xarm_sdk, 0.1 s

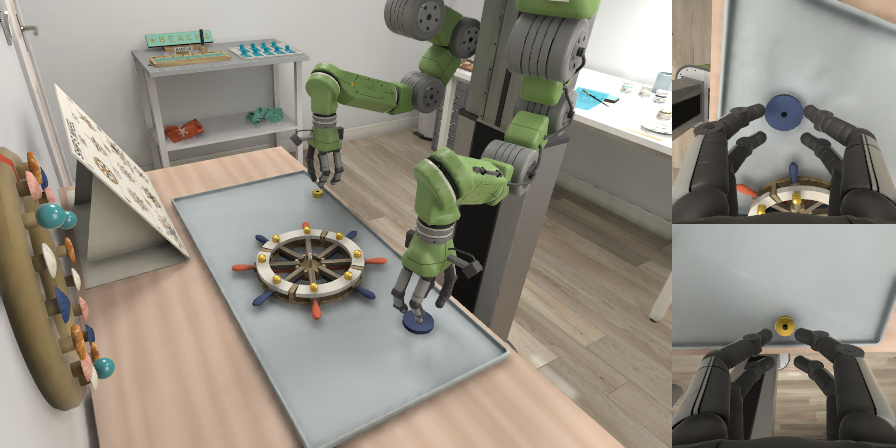R 330 -193 56, 0 0 -100, 0 -100 0, 24, tips 19 -20 147, 18 20 147, -18 19 147, -18 -20 147. L 409 322 55, 0 0 -100, 97 25 0, 42, tips 19 29 147, 18 -29 147, -18 -29 147, -18 29 147. Base. Camera 877 795 630, -43 -73 -54, -87 50 3
right.set_servo_cartesian([330.4, -192.5, 55.6, -180.0, 0.0, -0.1])
right.set_gripper_position(160)
right.move_thumb(18.8, -19.9, 146.7)
right.move_index(18.4, 19.9, 146.9)
right.move_middle(-18.4, 19.3, 146.7)
right.move_ring(-18.4, -19.6, 146.6)
left.set_servo_cartesian([409.4, 321.6, 55.1, 179.8, -0.1, 104.5])
left.set_gripper_position(282)
left.move_thumb(18.8, 28.8, 146.5)
left.move_index(18.4, -29.0, 146.9)
left.move_middle(-18.4, -29.0, 147.0)
left.move_ring(-18.4, 28.8, 146.5)
base.move(0.0, 0.0, 0.0)

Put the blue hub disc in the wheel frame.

right.set_servo_cartesian([330.4, -192.5, 55.5, -180.0, 0.0, -0.1])
right.move_index(18.4, 20.1, 146.9)
right.move_middle(-18.4, 19.2, 146.8)
right.move_ring(-18.4, -19.4, 146.7)
left.set_servo_cartesian([409.9, 321.2, 52.7, 179.9, -0.2, 104.5])
left.set_gripper_position(283)
left.move_thumb(18.8, 28.3, 146.5)
left.move_index(18.4, -29.1, 146.8)
left.move_middle(-18.4, -29.1, 146.9)
left.move_ring(-18.4, 28.9, 146.5)
base.move(0.0, 0.1, 0.0)
